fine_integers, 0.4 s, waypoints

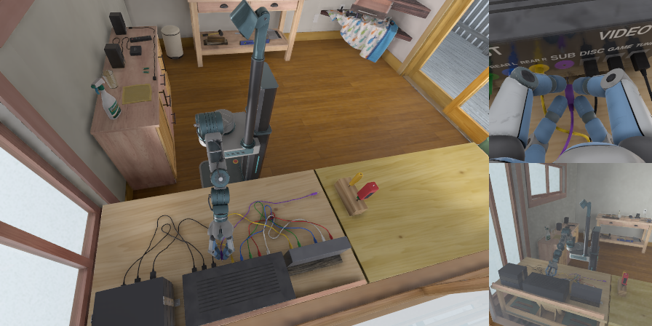R 194 740 87, 11 69 -72, 62 -62 -49, 21, tips 0 -21 155, 17 0 155, 0 20 156, -19 0 155. Base. Camera 213 961 1083, -18 -54 -82, -97 23 7
19443,73972,8675,-23035,-7423,-4428,2149,0,-2076,15547,1738,0,15474,0,1973,15562,-1904,0,15544,0,0,0

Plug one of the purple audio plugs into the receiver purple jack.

19430,74485,8641,-22984,-7526,-4390,1849,0,-2058,15539,1705,0,15458,0,1682,15409,-1639,0,15434,-1,0,0
